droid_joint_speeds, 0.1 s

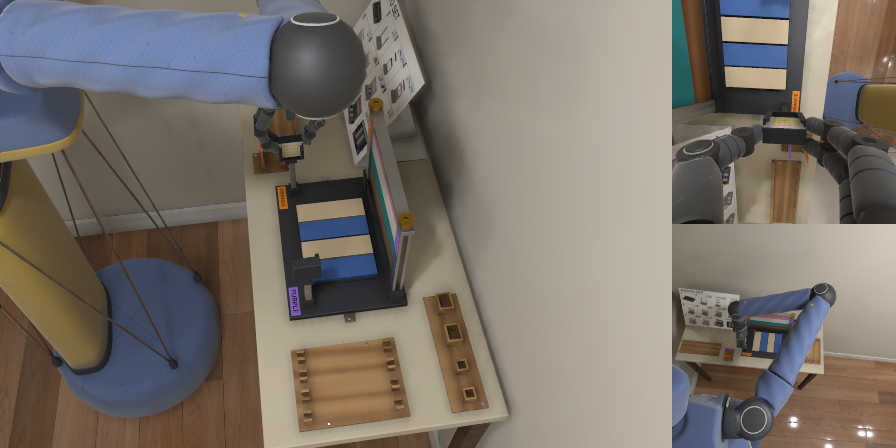R joints 101 33 -117 127 -68 -6 7, 571 -126 1066, 1 -1 -100, -100 10 -1, 50, tips 0 -36 176, 15 36 178, -15 35 178. Torso joints 910. Base. Camera 455 -1075 2066, 13 57 -81, 97 -22 0

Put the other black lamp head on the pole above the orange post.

[-0.03, 0.00, -0.01, -0.02, 0.01, -0.02, -0.02, 0.77, 0.000, 0.000, 0.000, 0.000, 0.000, 0.000, 0.000, 0.000, 0.000, 0.000, 0.000, 0.000, 0.00]
